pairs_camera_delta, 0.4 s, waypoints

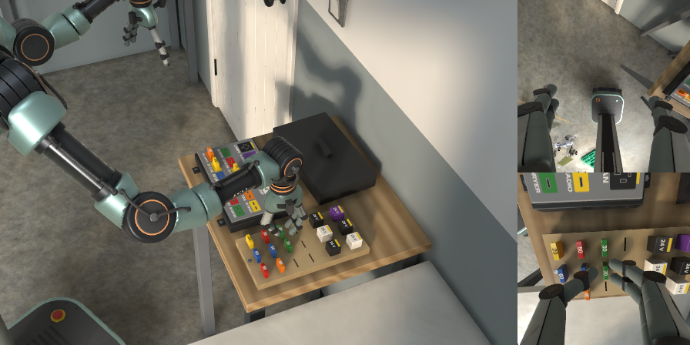R 59 131 1543, 4 69 73, 92 -30 23, 15, tips 0 -17 145, 12 15 147, -12 16 147. L -305 -336 1807, -1 70 71, 75 48 -46, 126, tips 0 75 145, 12 -74 147, -12 -74 147. Base. Camera 1243, 1 -70 -71

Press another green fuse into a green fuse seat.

R: position x=+12 y=+34 z=+14 rotation rx=+0.0 ry=+0.0 rz=+0.1 grip=-1 thumb thumb_x=+0 thumb_y=+0 thumb_z=+0 index index_x=+0 index_y=+0 index_z=+0 middle middle_x=+0 middle_y=+0 middle_z=+0 | L: position x=+0 y=+0 z=+0 rotation rx=+0.0 ry=+0.1 rz=-0.1 | base forward=+0 left=+0 turn_left=+0.0
